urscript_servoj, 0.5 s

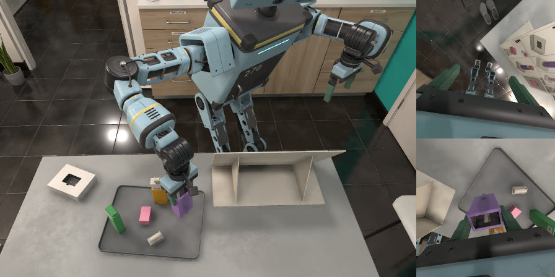R joints 44 103 -37 103 98 -73 -2, 350 -585 153, 0 0 -100, 13 -99 0, 60. L joints 113 19 -67 102 97 -112 85, 430 53 319, 0 0 -100, 0 -100 0, 110. Torso joints 448. Base. Camera 806 -842 989, -53 42 -74, 62 79 1
servoj([0.7651, 1.7898, -0.6513, 1.7898, 1.7168, -1.2785, -0.0388]) # right
rq_move(117) # right
servoj([1.9797, 0.3230, -1.1739, 1.7725, 1.6878, -1.9613, 1.4810]) # left
rq_move(0) # left
set_torso([0.448])
set_base([0.000, 0.000, 0.0000])

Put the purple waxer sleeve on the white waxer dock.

servoj([0.8823, 2.0045, -0.7850, 1.5604, 1.9526, -1.3594, -0.2670]) # right
rq_move(140) # right
set_base([0.000, 0.000, -0.0001])
